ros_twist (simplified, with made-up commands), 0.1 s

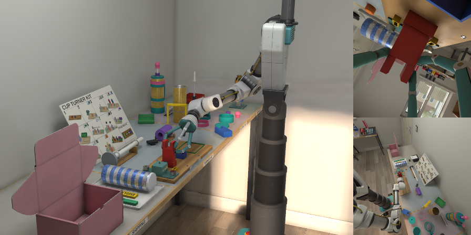R 388 206 98, 10 92 -38, -99 12 1, 41, tips 0 -49 200, 14 8 200, -14 9 199. Base. Camera -274 2149 869, 30 -91 -30, -95 -32 0

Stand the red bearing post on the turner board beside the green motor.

twist: {linear: {x: -0.002, y: -0.004, z: -0.019}, angular: {x: 0.00, y: 0.00, z: 0.00}}
gripper: {position: 0.027}
thumb: {thumb_x: 0.000, thumb_y: 0.000, thumb_z: 0.000}
index: {index_x: 0.000, index_y: 0.000, index_z: 0.000}
middle: {middle_x: 0.000, middle_y: 0.000, middle_z: 0.000}
cmd_vel: {linear: {x: 0.000, y: 0.000}, angular: {z: 0.00}}
